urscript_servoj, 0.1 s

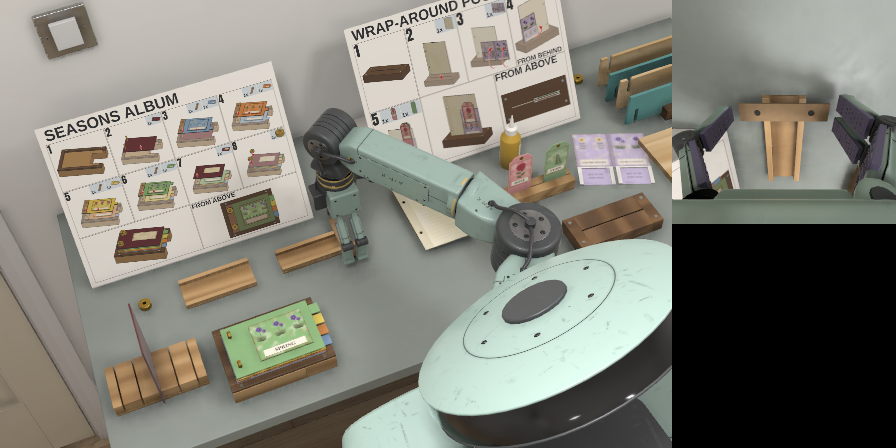R joints 43 90 -86 77 -91 94 127, 829 -48 23, 0 0 -100, -100 5 0, 110. Torso joints 619. Base. Camera -224 288 1337, 62 -19 -76, -39 -92 -9
servoj([0.7534, 1.5752, -1.4930, 1.3514, -1.5825, 1.6478, 2.2189])
rq_move(22)
set_torso([0.619])
set_base([0.000, 0.000, 0.0000])

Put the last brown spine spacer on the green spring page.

servoj([0.7537, 1.5714, -1.4961, 1.3536, -1.5862, 1.6424, 2.2200])
